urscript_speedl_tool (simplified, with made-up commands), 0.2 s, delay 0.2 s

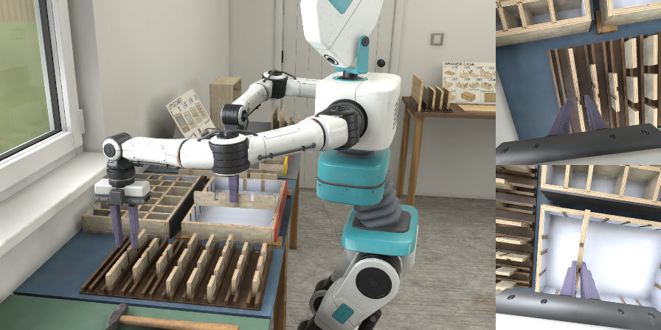R -42 575 1413, 0 100 -1, 16 1 99, 9. L -314 598 1157, 0 100 0, 99 0 -16, 30. Base. Camera 666, 0 32 95, 100 0 0

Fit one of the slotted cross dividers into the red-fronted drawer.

right: speedl(in_tool([0.004, 0.003, 0.036, 0.00, 0.00, 0.00]), a=5)
right: rq_move(255)
left: speedl(in_tool([0.000, 0.000, 0.000, 0.00, 0.00, 0.00]), a=5)
left: rq_move(194)
set_base([0.000, 0.000, 0.00])
